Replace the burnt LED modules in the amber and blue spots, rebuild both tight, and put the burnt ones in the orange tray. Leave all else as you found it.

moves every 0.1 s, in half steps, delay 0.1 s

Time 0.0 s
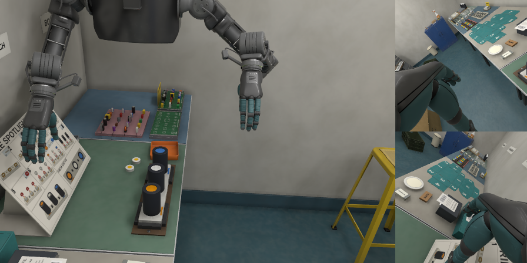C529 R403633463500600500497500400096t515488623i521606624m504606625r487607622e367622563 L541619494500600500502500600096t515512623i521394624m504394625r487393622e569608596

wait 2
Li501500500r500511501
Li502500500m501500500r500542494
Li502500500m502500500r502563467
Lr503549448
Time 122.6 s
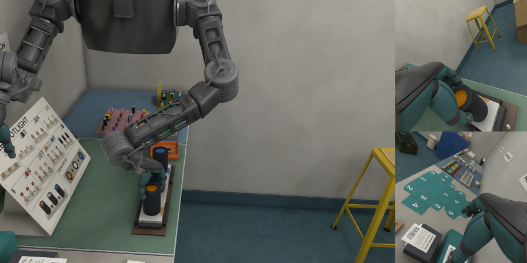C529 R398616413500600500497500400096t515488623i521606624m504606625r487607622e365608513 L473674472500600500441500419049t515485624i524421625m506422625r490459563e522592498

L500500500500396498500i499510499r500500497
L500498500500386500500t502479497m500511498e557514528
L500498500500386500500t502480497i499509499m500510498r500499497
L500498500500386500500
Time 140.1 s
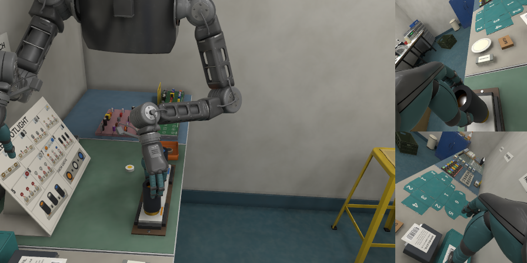C529 R398616413500600500497500400096t515488623i521606624m504606625r487607622e365608513 L474671471500600499456500590049t516486624i524422625m506423625r490457556e532632555

L500484500
L500470500
L500456500
L500444498t500481497i498509499
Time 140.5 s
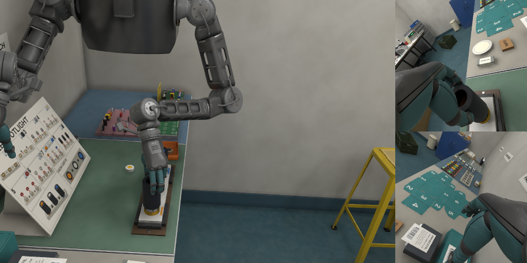C529 R398616413500600500497500400096t515488623i521606624m504606625r487607622e365608513 L474665472500600499456500590049t517486624i524422625m506423625r490457556e532632554

L500438500
L500440500
L498450502
L490466508502506498500
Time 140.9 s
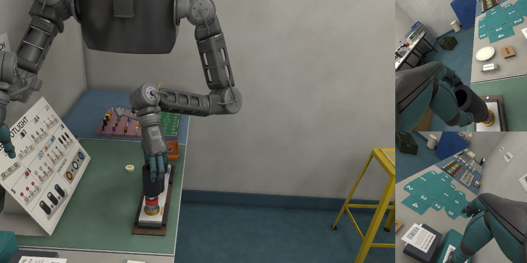C529 R398616413500600500497500400096t515488623i521606624m504606625r487607622e365608513 L474655471500600499456500590049t516486624i524422625m506423625r490457556e531632551

L475484517502512498500
L455494532500522500500e500498500
L436500548500530500500e500500504
L424510557500538500500e498504508
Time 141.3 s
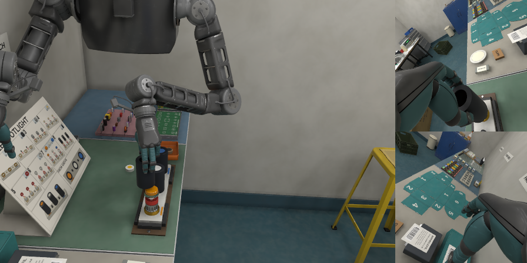C529 R398616413500600500497500400096t515488623i521606624m504606625r487607622e365608513 L465651478500600500469500595049t516486624i524422625m506423625r490457556e530631550

L418522559500540500500e494506512
L422540557500538500500e495506516
L432554552500534502500t499481497i499509499e497504516
L453564536502524502500
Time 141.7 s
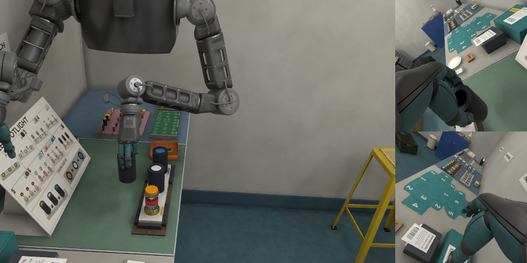C529 R398616413500600500497500400096t515488623i521606624m504606625r487607622e365608513 L449659490501600499497501600049t516486624i524422625m506423625r490457556e529633553

L473564521502514502500
L488566508
L496566502500502500500
L500560500
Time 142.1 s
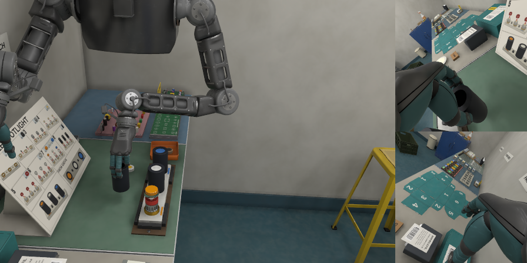C529 R398616413500600500497500400096t515488623i521606624m504606625r487607622e365608513 L445673492500600500503500600049t515486624i524422625m506422625r490457556e529633556

L500552500
L502538500e504498502
L500526500e504498498
L500514498t502482497
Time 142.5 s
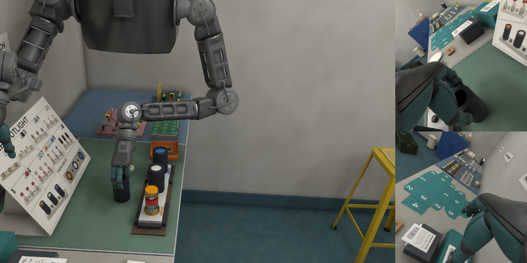C529 R398616413500600500497500400096t515488623i521606624m504606625r487607622e365608513 L445682492500600500503500600049t515486624i524422625m506422625r490457556e529633557

L500508500
hold
hold
hold
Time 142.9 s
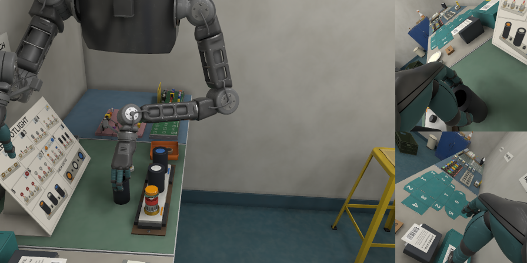C529 R398616413500600500497500400096t515488623i521606624m504606625r487607622e365608513 L445683492500600500503500600049t515486624i524422625m506422625r490457556e529633557

L500502500t501491499i499505499m500504499
L500502500500498500500t499500500i500501500m500501500
Lt500502500i500498500m500498500
L500502500500500500500t500503500i500495500m500495500
Lt500509500i500489500m500488500r500501502
Lm500490500r500502506
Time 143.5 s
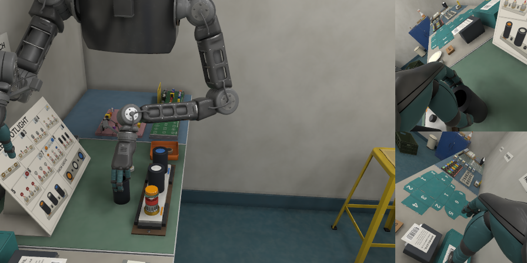C529 R398616413500600500497500400096t515488623i521606624m504606625r487607622e365608513 L445683492500600500503500600056t515490624i524418625m506419625r490457556e529633557

L500494500t500505500m500494500r500503507
L500486500t500498500i499500500m501500500r500502508
L500470500t500492500i500504500m500504500r500501504
L502452498500502500500t500495500i500505500m500505500r500500503
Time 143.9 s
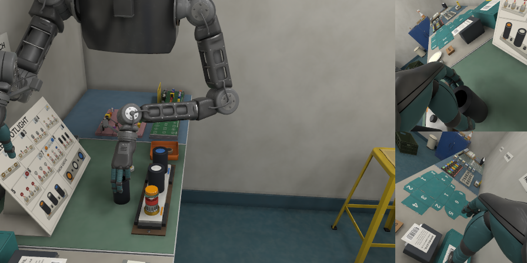C529 R398616413500600500497500400096t515488623i521606624m504606625r487607622e365608513 L445681492500600500503500600068t515495624i523411625m507411625r490460565e529633557

L510434492500508500500t500495500i500503500m500503500r500500501
L523424483500514500500t501488499i500506500m500506499r500499498
L543428466500526500500t500501500i500501500m500501500r500499500e557470464
L560438454500538500500t500504500r500500501
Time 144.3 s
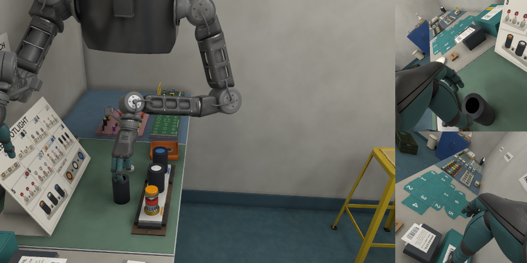C529 R398616413500600500497500400096t515488623i521606624m504606625r487607622e365608513 L448667490500600500510500599052t516484624i523418625m506418625r490460565e536630553

L572458445500546500500
L574478445500548500500
L572492447500546500500
L566498450500542500500
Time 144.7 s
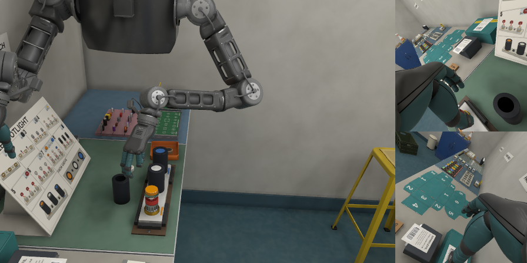C529 R398616413500600500497500400096t515488623i521606624m504606625r487607622e365608513 L463660479500600500542500591059t515490624i524416625m506416625r490460566e555617546

L549500462500532500500
L531500475500520500500
L512500490
L504500498
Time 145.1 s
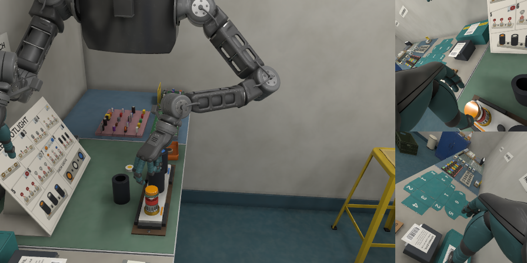C529 R398616413500600500497500400096t515488623i521606624m504606625r487607622e365608513 L472660472501600499560500580059t515490624i524416625m506416625r490460566e561609544

hold
hold
hold
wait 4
L502504500502502502500
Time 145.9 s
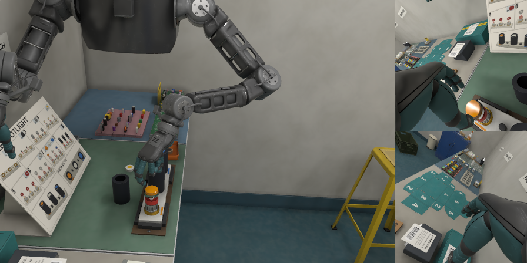C529 R398616413500600500497500400096t515488623i521606624m504606625r487607622e365608513 L473660472500600499559500580059t515490624i524416625m506416625r490460566e561610544

L502510500
L504526498500500500500
L502542500
L500556500
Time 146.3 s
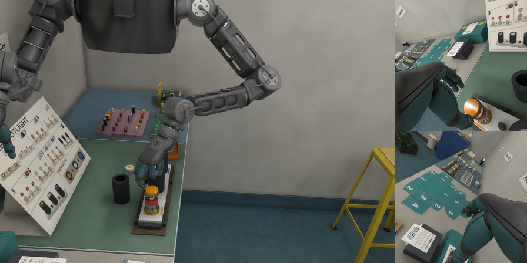C529 R398616413500600500497500400096t515488623i521606624m504606625r487607622e365608513 L473665472500600500560500580059t515490624i524416625m506416625r490460566e561610545

L500564500
L500562500
L498554502t500494500i500505500m500505500
L500540500
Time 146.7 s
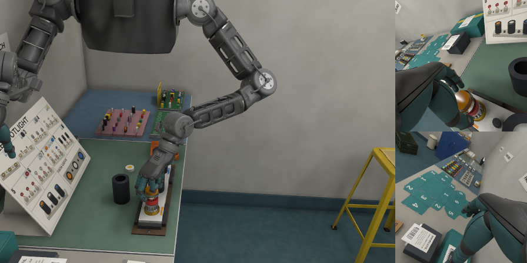C529 R398616413500600500497500400096t515488623i521606624m504606625r487607622e365608513 L473676472500600500560500580059t515490624i524416625m506416625r490460566e559613546

L500526500i500505500m500505500
L500514500t500496500i500505500m500505500
L500508500t500496500i500505500m500505500
Lt500496500i500505500m500505500
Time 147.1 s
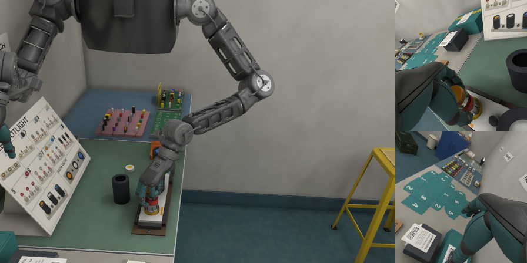C529 R398616413500600500497500400096t515488623i521606624m504606625r487607622e365608513 L473681472500600500560500580044t515483624i524424625m506424625r490460566e557615547

Lt500496500i500505500m500505500
L500500500t500496500i500505500m500505500
Lt500496500i500505500m500505500
Lt500498500i500501500m500501500
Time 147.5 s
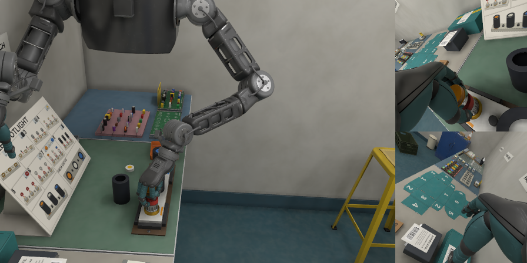C529 R398616413500600500497500400096t515488623i521606624m504606625r487607622e365608513 L473681472500600500560500580036t515481625i524429626m506429626r490460566e557615547

Lt500492499i500503499m500503499r500500498
Lt501486498i499505499m500505498r500500497
Lt501485497i499506499m500506498r500500497
Lt501484497i499508499m500508498r500500497
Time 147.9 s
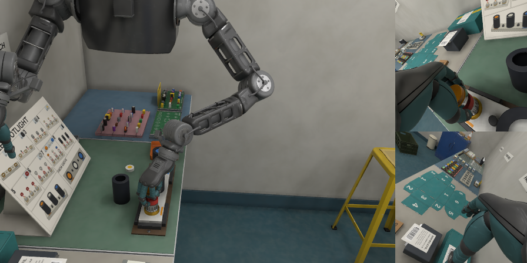C529 R398616413500600500497500400096t515488623i521606624m504606625r487607622e365608513 L473681472500600500560500580034t515479625i524429626m506429625r490460563e557615547

Li499509498r500500497
Lr500500497
Lr500500497
hold
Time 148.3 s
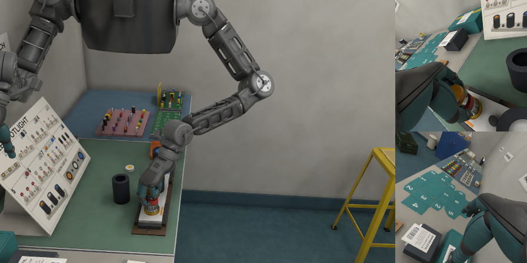C529 R398616413500600500497500400096t515488623i521606624m504606625r487607622e365608513 L473681472500600500560500580034t515479625i524430626m507430626r490460560e557615547

Lr500499497
hold
hold
L500496500r500499499
L500490500
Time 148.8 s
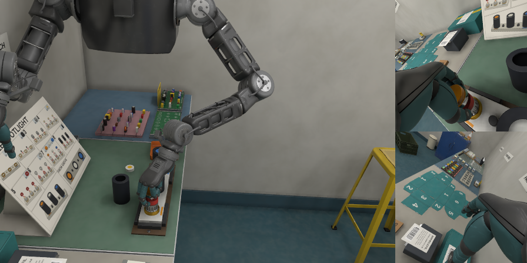C529 R398616413500600500497500400096t515488623i521606624m504606625r487607622e365608513 L473681472500600500560500580034t515479625i524430626m507430626r490459557e557615547

L498484500
L490482496500498500500r500499499
L476482491500494500500
L451488484500488500500
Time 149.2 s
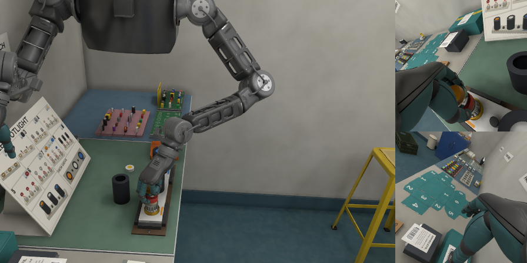C529 R398616413500600500497500400096t515488623i521606624m504606625r487607622e365608513 L472678471500600500559500581034t515479625i524430626m507430626r490457556e556616546

L429498479500482500500e435540478
L415512475500478500500
L413526473500476500500
L419544475500478500500
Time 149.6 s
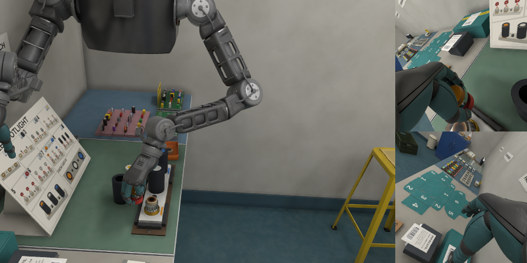C529 R398616413500600500497500400096t515488623i521606624m504606625r487607622e365608513 L457679467500600500548500588034t515479625i524430626m507430626r490457555e539625542

L431560479498482500500
L456568486498490500500
L480566493498496500500
L496552498500498500500
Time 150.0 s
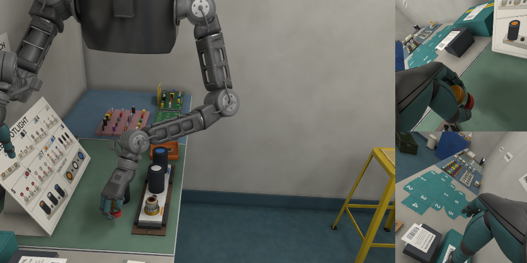C529 R398616413500600500497500400096t515488623i521606624m504606625r487607622e365608513 L444692463500600500538500593034t515479625i524430626m507430626r490457555e525630541

L500534500
L500518500
L500510500
hold
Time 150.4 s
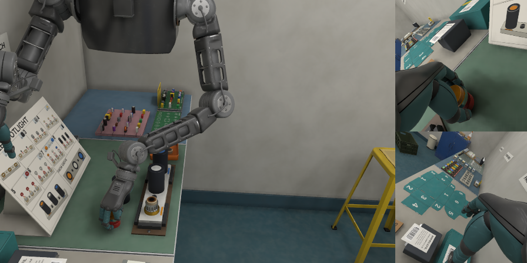C529 R398616413500600500497500400096t515488623i521606624m504606625r487607622e365608513 L444698463500600500537500593034t515479625i524430626m507430626r490457555e523631542

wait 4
L502502500
hold
hold
L502502500t501492499i500504499m500504499
L502502500500498500500t499500500i500500501m500501500
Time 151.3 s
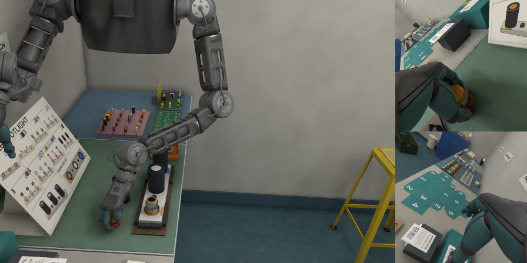C529 R398616413500600500497500400096t515488623i521606624m504606625r487607622e365608513 L444698463500600500537500593034t515479625i524430625m507430626r490457555e523631542

Lt500502500i500498500m500498500
L500502500500500500500t500504500i500496500m500496500
Lt500509499i500489499m500488499r500501503
L500500500t500513499i500484499m500484499r500502506
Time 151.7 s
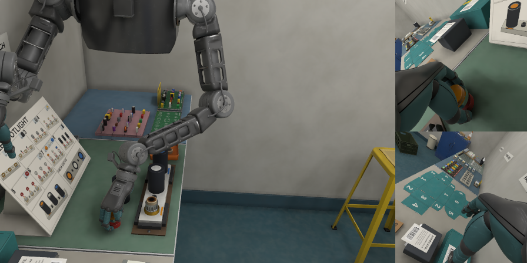C529 R398616413500600500497500400096t515488623i521606624m504606625r487607622e365608513 L444699463500600500537500593044t515484625i524425626m507425625r490457556e523631542

L500496502t500511499i499485499m500485499r500502507
L500488500t500503500i500494500r500501506
L500468500t500498500i500501500m500501500r500501504
L500446500t500493501i500506501m500506501r500500503e518492491
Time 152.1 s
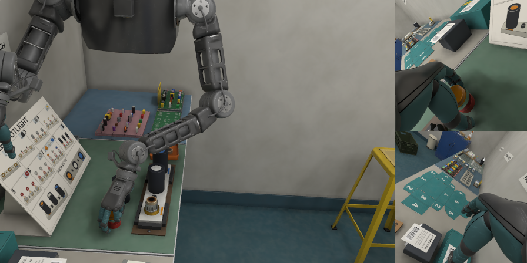C529 R398616413500600500497500400096t515488623i521606624m504606625r487607622e365608513 L445696463500600500537500593065t515492624i524413625m507411624r490460564e524631542

L502430500500502500500t500493500i500506500m500511501r500500502
L510420502t500495500i500505500m500505500
L526418509500508500500t500496500i500505500m500505500
L547426516500514500500t500499500i500501500m500501500
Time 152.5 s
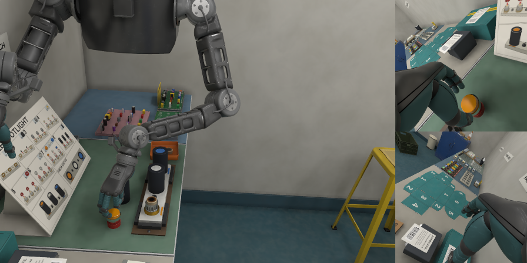C529 R398616413500600500497500400096t515488623i521606624m504606625r487607622e365608513 L446682463500600500538500592051t515486624i524419625m507420625r490460566e528629540

L573442523500518500500t500494500i500503500m500504500r500500499
L587462527500522500500t500499500i500501500m500501500r500500499
L589482529502524500500t500493499i500505499m500504499r500500499
L581492525502522500500t500501500i500501500m500499500r500500501
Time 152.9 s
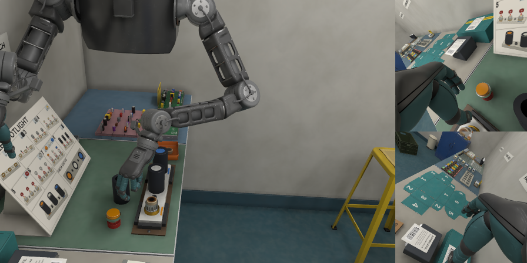C529 R398616413500600500497500400096t515488623i521606624m504606625r487607622e365608513 L464671469500600500553500585043t515482624i523423625m507424625r490460565e550620544

L559498520500516500500t500502500m500499500
L538500513500510500500
L518502507
hold
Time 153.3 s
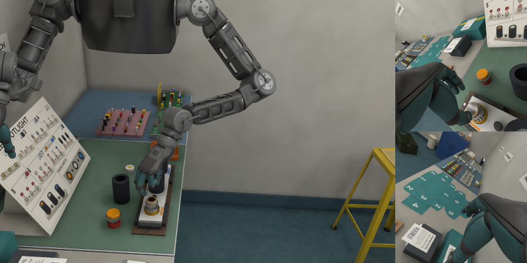C529 R398616413500600500497500400096t515488623i521606624m504606625r487607622e365608513 L473670472500600500560500580045t515483624i524423625m507423625r490460566e559613547

hold
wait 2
L502504500
L502510500
L502522500
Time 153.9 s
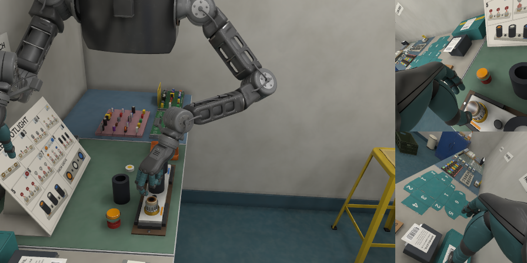C529 R398616413500600500497500400096t515488623i521606624m504606625r487607622e365608513 L473671472500600500560500580046t515483624i524423625m507423625r490460566e559614547

L502532500
L502540500
L500540500e494506500
L498532500
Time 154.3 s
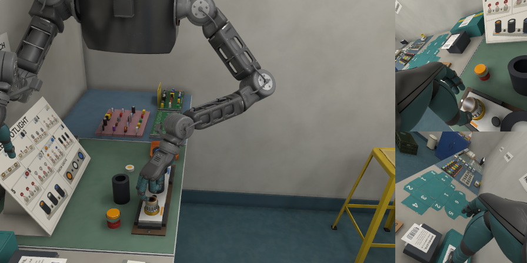C529 R398616413500600500497500400096t515488623i521606624m504606625r487607622e365608513 L473678472500600500560500580046t515483624i524423625m507423625r490460566e557615548

L500522500
L500514500
hold
L500502500
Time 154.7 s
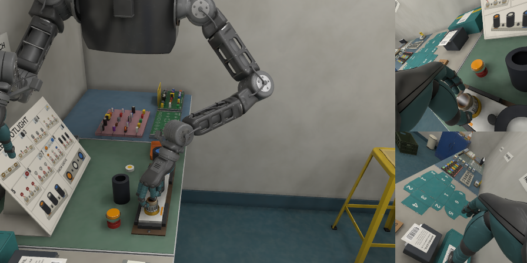C529 R398616413500600500497500400096t515488623i521606624m504606625r487607622e365608513 L473682472500600500560500580046t515483624i524423625m507423625r490460566e557616548

L500500500t500495500i500505500m500504500
hold
Li500505500m500504500
Lt500497500i500505500m500504500
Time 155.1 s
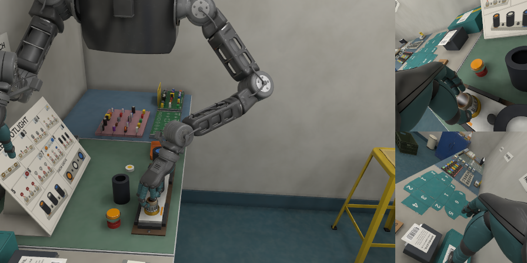C529 R398616413500600500497500400096t515488623i521606624m504606625r487607622e365608513 L473682472500600500560500580038t515479624i523427625m507426625r490460566e557616548

Lt500497500i500505500m500504500
Lt500497500i500505500m500504500
Lt500497500i500505500m500504500
Lt500496500i500505500m500504500
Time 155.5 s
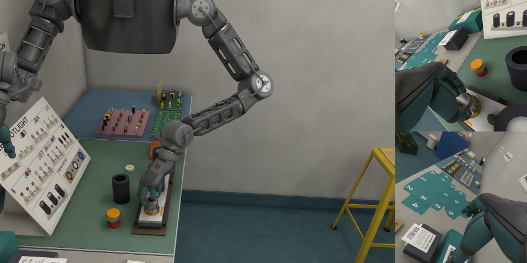C529 R398616413500600500497500400096t515488623i521606624m504606625r487607622e365608513 L473682472500600500560500580030t515476624i524433625m507430625r490460566e557616548

Lt500498500i500501500m500501500
Lt501494499i499502499m500502499r500500497
hold
Lt501492499i500505499m500505499r500500497
